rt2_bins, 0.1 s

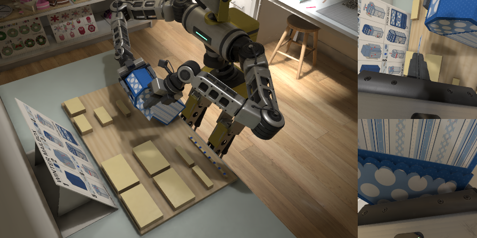R 404 24 227, 14 99 0, -95 14 29, 105. L 450 148 238, 51 -43 -75, -80 7 -59, 0. Base. Camera 854 924 1018, -41 -59 -70, -83 56 2

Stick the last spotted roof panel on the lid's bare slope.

0 128 128 128 128 128 128 93 123 110 138 127 129 127 255 128 128 128
